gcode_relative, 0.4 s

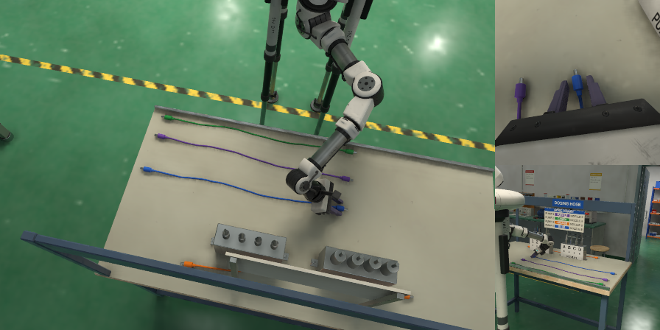R 835 215 876, 0 72 -69, 100 1 0, 34. Base. Camera 1310 -17 2149, -40 -8 -91, -22 98 1

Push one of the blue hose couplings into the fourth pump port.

G91 G1 X-0.1 Y0.0 Z0.0 A0.1 B-0.2 C-0.4 S0.3
